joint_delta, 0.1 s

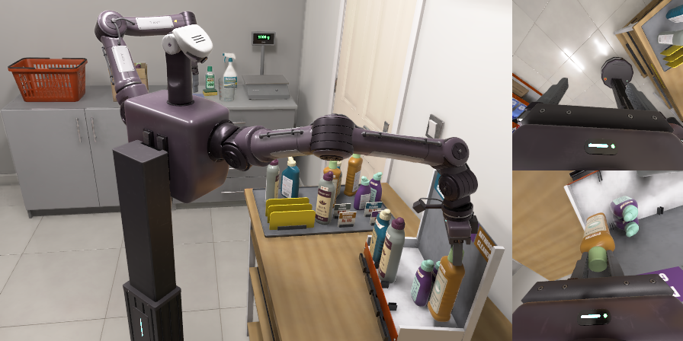R joints 19 116 -47 64 -65 27 127, 243 -797 295, 8 -20 -98, 93 37 0, 32. L joints -6 145 18 100 -84 55 115, 414 356 478, 0 0 -100, 0 -100 0, 110. Torso joints 924. Base. Camera -762 -888 959, 72 53 -45, 61 -80 3

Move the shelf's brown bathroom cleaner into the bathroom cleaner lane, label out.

R511497490506502492512495 L502498499501500499499500 B500500500
